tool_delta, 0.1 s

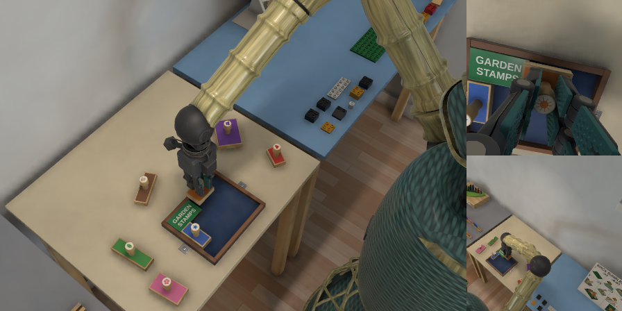R -80 1081 683, -1 100 -1, 67 1 74, 17. Camera 1170, 0 81 58, 100 0 0

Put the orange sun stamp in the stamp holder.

R496506510499499500492
